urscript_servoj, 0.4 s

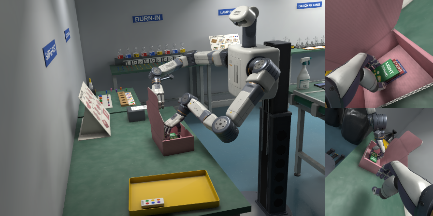R joints 76 68 -87 97 128 -58 -72, 497 -256 942, 2 18 -98, 9 98 18, 36, tips 15 22 124, 21 72 125, 4 72 125, -12 73 122, -27 75 109. L joints 47 19 -72 109 15 -95 77, 493 3 843, -1 -1 -100, -100 -7 1, 51, tips 15 -13 124, 21 -79 125, 4 -80 125, -13 -79 121, -28 -77 109. Torso joints 702. Base. Camera 815 1592 1544, -16 -94 -31, -98 19 -7
servoj([1.3335, 1.1812, -1.5234, 1.6903, 2.2418, -1.0177, -1.2517]) # right
rq_move(161) # right
set_thumb([0.015, 0.022, 0.124]) # right
set_index([0.021, 0.072, 0.125]) # right
set_middle([0.004, 0.072, 0.125]) # right
set_ring([-0.012, 0.073, 0.122]) # right
set_little([-0.027, 0.075, 0.109]) # right
servoj([0.8136, 0.3326, -1.2627, 1.8989, 0.2581, -1.6643, 1.3423]) # left
rq_move(118) # left
set_thumb([0.015, -0.013, 0.124]) # left
set_index([0.021, -0.079, 0.125]) # left
set_middle([0.004, -0.080, 0.125]) # left
set_ring([-0.013, -0.079, 0.121]) # left
set_little([-0.028, -0.077, 0.109]) # left
set_torso([0.702])
set_base([0.000, 0.000, 0.0000])

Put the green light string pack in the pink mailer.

set_thumb([0.016, 0.021, 0.124]) # right
set_ring([-0.012, 0.074, 0.122]) # right
rq_move(90) # left
set_thumb([0.015, -0.007, 0.125]) # left
set_index([0.021, -0.084, 0.126]) # left
set_middle([0.004, -0.086, 0.125]) # left
set_ring([-0.013, -0.084, 0.121]) # left
set_little([-0.028, -0.084, 0.109]) # left
